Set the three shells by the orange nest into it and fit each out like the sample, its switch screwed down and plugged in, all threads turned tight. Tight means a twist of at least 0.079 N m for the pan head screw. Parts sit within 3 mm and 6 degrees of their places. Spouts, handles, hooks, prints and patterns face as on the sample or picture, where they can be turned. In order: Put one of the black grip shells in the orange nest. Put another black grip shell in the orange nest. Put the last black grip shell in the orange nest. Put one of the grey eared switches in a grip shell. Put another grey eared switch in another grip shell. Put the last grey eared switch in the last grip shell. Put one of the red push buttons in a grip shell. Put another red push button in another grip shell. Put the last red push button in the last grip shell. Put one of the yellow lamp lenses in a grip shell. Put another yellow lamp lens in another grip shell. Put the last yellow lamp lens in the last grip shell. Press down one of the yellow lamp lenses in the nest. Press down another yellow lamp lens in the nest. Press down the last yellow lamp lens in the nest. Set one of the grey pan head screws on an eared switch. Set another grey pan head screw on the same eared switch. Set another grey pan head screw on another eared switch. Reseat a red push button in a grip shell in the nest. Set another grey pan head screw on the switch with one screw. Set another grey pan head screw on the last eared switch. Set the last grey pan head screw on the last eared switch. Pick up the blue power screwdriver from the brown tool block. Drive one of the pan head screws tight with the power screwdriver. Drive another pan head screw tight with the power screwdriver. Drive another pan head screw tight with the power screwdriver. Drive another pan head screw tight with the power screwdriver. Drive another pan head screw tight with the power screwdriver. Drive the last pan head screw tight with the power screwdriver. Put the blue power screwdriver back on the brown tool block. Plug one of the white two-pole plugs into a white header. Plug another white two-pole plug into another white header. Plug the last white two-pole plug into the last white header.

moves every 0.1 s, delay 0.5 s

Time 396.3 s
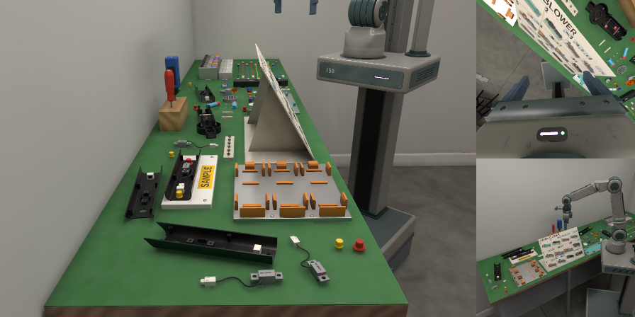C524 R544517543500600500426500567110e601427601

B505502580
B505502575
B505502570
R499500500 B504502565
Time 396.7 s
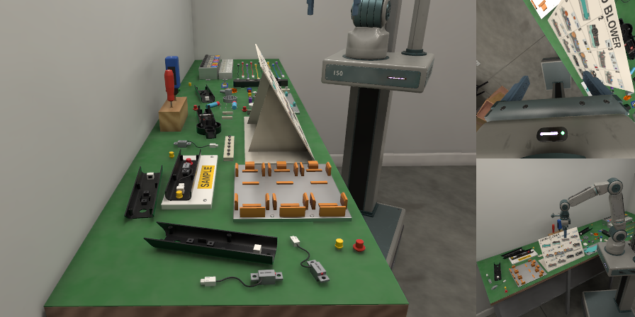C524 R566517522500600500411500546110e607427593

R499500500 B503502559
B503502553
B503502546
R499500500 B502502538
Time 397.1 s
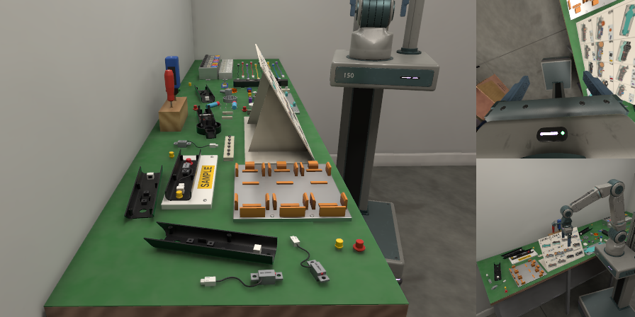C524 R592517509500600500403500524110e615427588

B501502528
B500502520
B500502512
R499500500
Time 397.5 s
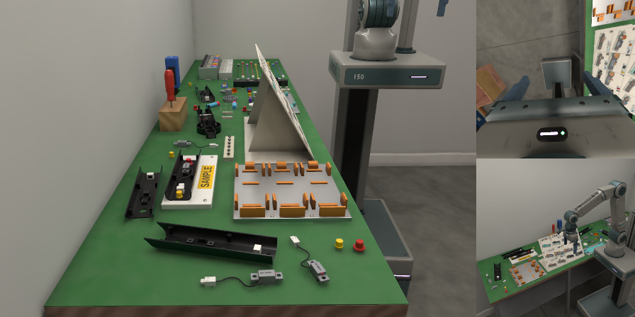C524 R612517503500600500400500507110e621427585

hold
hold
hold
hold
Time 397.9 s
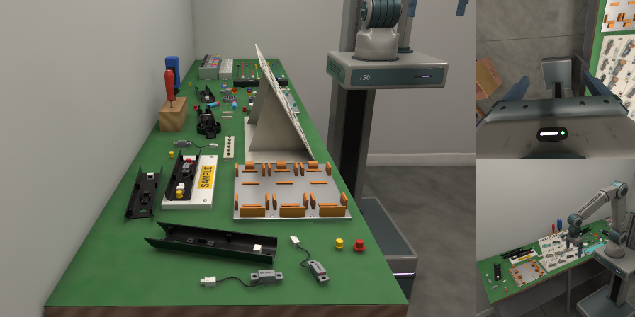C524 R622517502500600500400500498110e624427584

R495500505 B500500500
R488501513
R477502524500499500500
R468502533
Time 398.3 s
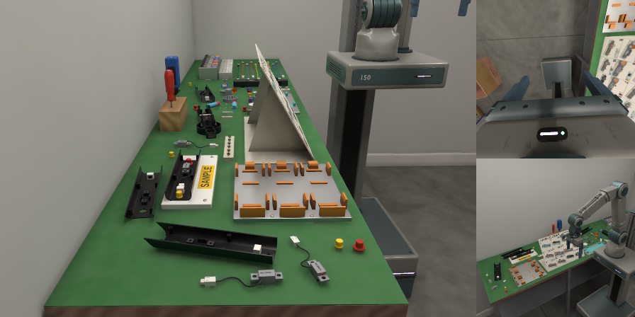C524 R623517502500600500400500497110e624427584

R463502538500499500500
R461503541500499500500
R461503541
R460503541500498500462
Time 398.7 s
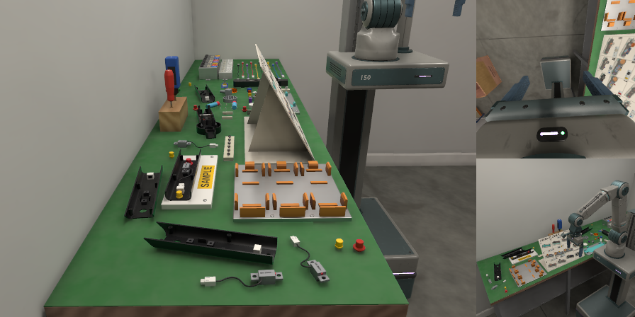C524 R620518505500600500400500497110e624427586

R460503541
R460503541501499501500
R461503541501499501500
R461503541
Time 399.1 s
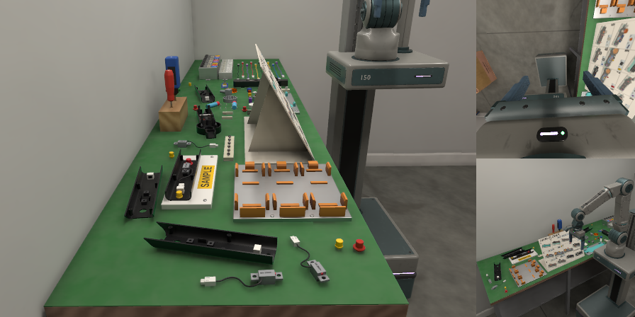C524 R605519522500600500400500495110e622425598

R460503542500499500500
R460503542500498500500
R460503541
R460503540501499501500
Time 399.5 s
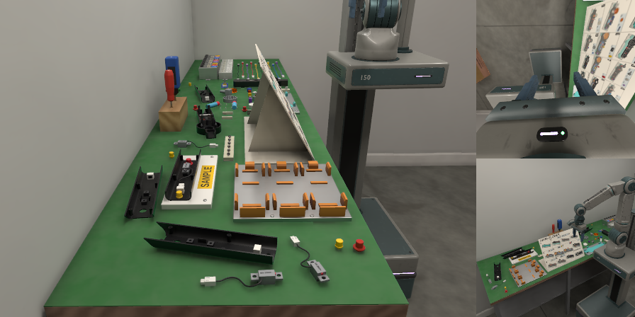C524 R588520539500600500400500494072e623425610

R460503541501499501500
R460504541
R461506541501499501500
R461508539501499501500
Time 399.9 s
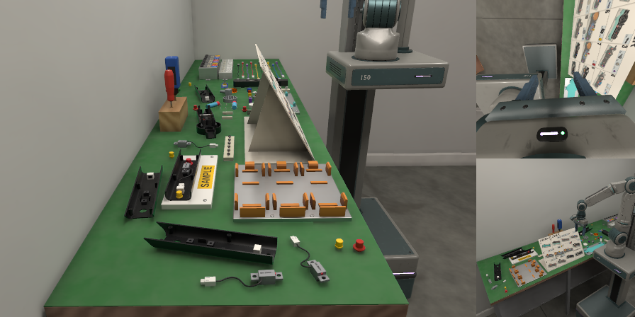C524 R572522557501600499400501491072e623425617

R462512539
R462515538500499500500
R463518538500498500500
R463521537
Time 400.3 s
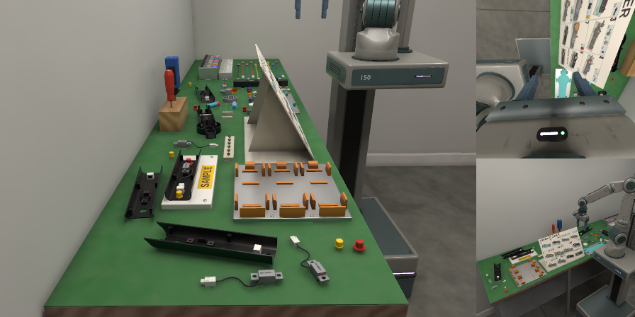C524 R556523574500600500401500490072e623425617

R465525536501499501500
R465527536501499501500
R466528535500498501500
R466529535
